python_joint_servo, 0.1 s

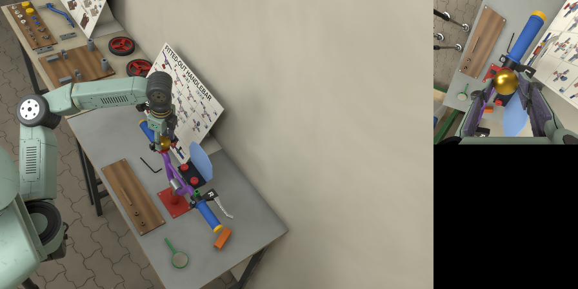R joints -72 116 67 97 63 103 -155, 670 126 262, 8 1 -100, 86 51 7, 48. Torso joints 599. Base. Camera 256 -554 1263, 44 45 -78, 82 -56 14
arm.servo_j([-1.259, 2.017, 1.172, 1.698, 1.106, 1.805, -2.699])
arm.gripper.move(0.048)
torso.move(0.599)
base.move(0.000, 0.000, 0.000)

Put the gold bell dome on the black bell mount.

arm.servo_j([-1.261, 2.013, 1.175, 1.705, 1.108, 1.800, -2.700])
arm.gripper.move(0.039)
